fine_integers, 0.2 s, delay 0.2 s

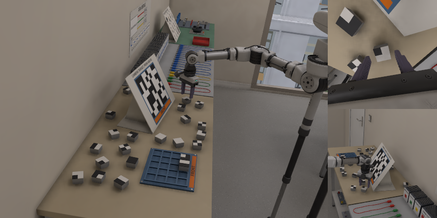R 778 -336 58, 0 0 -100, 61 -79 0, 60. Base. Camera 1043 1295 818, -7 -88 -47, -100 4 7
77829,-33575,5793,-29729,-10098,-60,5958,0,0,0

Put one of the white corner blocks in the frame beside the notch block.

77704,-33722,3063,-29565,-10553,-44,1958,1,0,0
